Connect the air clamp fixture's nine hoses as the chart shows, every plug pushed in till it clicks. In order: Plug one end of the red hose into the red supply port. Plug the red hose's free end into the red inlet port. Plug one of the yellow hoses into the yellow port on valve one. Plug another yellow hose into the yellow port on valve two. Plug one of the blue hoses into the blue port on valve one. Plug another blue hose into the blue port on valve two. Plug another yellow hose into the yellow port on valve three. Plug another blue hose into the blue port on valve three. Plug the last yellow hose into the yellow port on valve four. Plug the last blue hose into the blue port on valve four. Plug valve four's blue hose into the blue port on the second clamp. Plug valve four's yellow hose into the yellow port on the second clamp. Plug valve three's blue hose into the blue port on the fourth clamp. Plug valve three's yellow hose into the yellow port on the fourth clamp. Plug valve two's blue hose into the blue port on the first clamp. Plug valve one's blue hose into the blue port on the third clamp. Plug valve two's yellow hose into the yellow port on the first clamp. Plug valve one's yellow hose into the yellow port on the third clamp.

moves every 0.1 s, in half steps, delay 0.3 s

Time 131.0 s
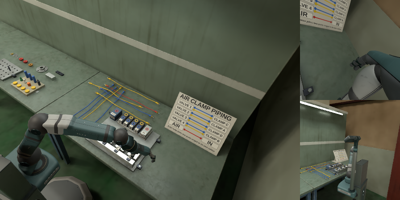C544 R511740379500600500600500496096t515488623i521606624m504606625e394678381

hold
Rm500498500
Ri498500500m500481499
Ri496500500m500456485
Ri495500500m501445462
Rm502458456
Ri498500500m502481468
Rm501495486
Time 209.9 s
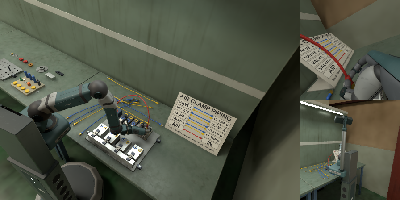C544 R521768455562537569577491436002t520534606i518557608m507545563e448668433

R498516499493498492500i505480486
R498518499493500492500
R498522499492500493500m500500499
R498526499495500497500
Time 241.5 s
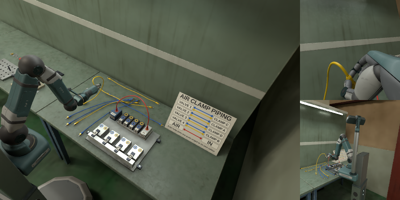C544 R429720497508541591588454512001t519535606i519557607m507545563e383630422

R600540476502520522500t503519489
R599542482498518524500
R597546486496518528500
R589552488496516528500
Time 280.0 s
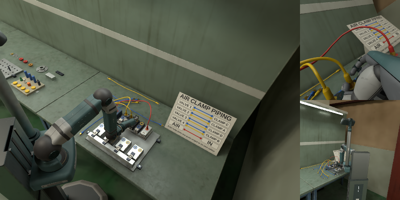C544 R490772481507534594598481499014t519526607i518567608m507543569e455675426

Rt498501500m500500501
hold
hold
hold
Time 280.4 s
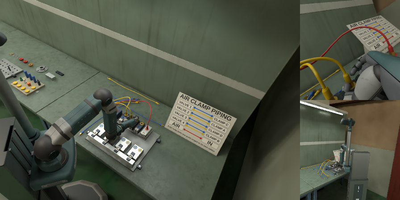C544 R491772481508534594598481499013t519527606i517567608m507543573e455675426

Rt497500500
hold
hold
hold
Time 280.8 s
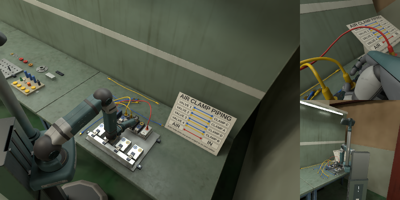C544 R491772481508534594598481499013t518527606i517567607m507543574e455675426

hold
hold
R498482489t497500500
R497458476499502499500t497500501
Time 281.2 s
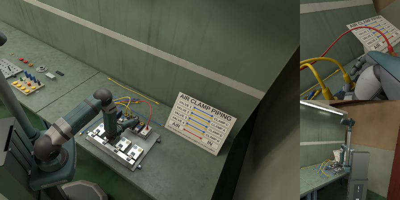C544 R491772481508534594598481499013t518527606i517567607m507543574e455675426

R498428477500502497500t499500500
R498408486501502499500t502500500
R495398491501500501500
R493394493500500503500
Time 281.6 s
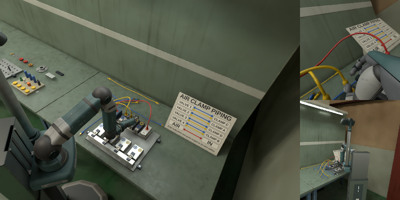C544 R490766478509534593598481498013t515527607i517567607m507543574e454670424

R489392494497500506500
R485392498497498508500
R480392499495498510500
R477392499494498511500
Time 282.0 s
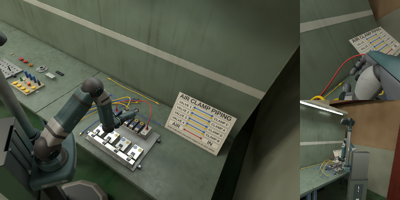C544 R489743475509534593598482497013t517527606i517567607m507543574e447649416

R475394499492498515500
R472396499491498517500
R460406499488496522500
R449418498483496529500
